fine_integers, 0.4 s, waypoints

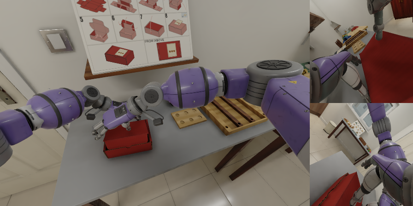R 457 61 148, 23 29 -93, -19 95 25, 96, tips 15 -12 123, 24 106 124, 7 107 125, -10 40 66. L 572 11 55, 0 -12 -99, 0 99 -12, 96, tips 15 13 123, 24 -106 124, 6 -107 126, -10 -40 66. Base. Head -15 42. Camera 163 -22 531, 72 -19 -67, -26 -97 0
45733,6068,14827,-2309,28459,3970,9600,1533,-1210,12303,2380,10574,12430,657,10668,12491,-1034,4029,6601,57192,1117,5526,-34,31314,-1832,9600,1518,1256,12265,2367,-10593,12419,620,-10672,12560,-987,-4027,6586,0,0,0,-2621,7317

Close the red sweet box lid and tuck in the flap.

44716,6134,13627,-2301,28459,3961,9555,1385,-1343,12241,2382,10568,12448,655,10682,12490,-1014,4031,6577,57282,1131,5467,-35,31317,-1834,9547,1510,1253,12264,2352,-10546,12465,617,-10669,12564,-989,-4026,6595,-10,25,1,-2624,7319
